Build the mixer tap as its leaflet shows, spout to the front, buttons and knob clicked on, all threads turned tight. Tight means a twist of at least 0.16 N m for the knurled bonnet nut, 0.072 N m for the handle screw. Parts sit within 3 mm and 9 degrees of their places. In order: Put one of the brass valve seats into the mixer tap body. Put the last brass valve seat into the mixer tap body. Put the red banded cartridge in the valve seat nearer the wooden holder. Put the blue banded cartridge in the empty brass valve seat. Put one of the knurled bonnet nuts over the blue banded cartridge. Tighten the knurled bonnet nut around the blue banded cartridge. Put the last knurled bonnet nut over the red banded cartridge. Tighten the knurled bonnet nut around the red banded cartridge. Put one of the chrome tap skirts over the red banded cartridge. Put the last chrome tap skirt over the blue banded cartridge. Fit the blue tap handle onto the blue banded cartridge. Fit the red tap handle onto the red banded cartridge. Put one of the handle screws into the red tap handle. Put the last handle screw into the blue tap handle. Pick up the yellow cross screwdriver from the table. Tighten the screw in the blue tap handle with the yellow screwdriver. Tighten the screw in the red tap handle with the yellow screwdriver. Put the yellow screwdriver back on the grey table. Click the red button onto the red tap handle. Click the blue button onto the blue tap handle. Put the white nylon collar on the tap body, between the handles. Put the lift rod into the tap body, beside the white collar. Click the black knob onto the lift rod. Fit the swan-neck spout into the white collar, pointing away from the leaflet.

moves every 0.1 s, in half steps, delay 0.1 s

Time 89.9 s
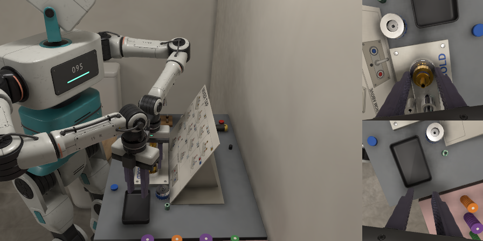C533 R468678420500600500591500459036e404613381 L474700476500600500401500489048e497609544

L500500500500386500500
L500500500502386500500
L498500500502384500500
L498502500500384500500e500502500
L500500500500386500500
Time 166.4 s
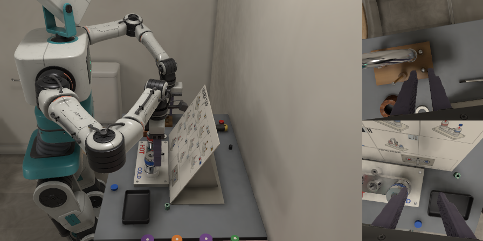C533 R480678462500600500504500400061e456614391 L486697570499598520600501503022e444604612

hold
hold
hold
L502516502
L502530506
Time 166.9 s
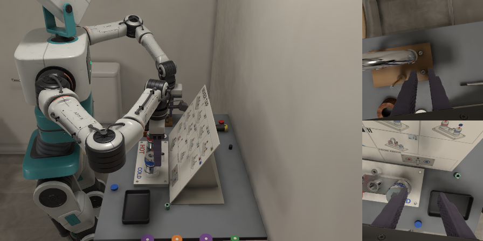C533 R480678462500600500504500400061e456614391 L486699570499598521600500504022e444605612

L500534506
L500524506
L500514504
hold
L500500500
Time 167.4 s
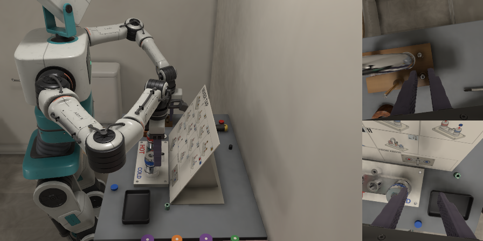C533 R480678462500600500504500400061e456614391 L486706571499598521600500504022e444609611

L500500500500502500485
hold
hold
hold
hold
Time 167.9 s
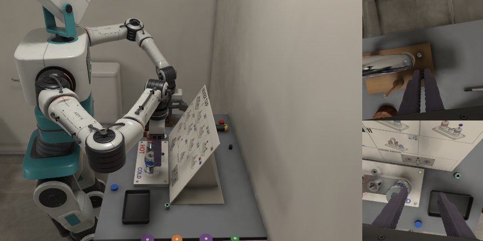C533 R480678462500600500504500400061e456614391 L486706571500598521600500503009e444609611

hold
L500498500500500500497
hold
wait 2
L500486498
L498470492498504500500
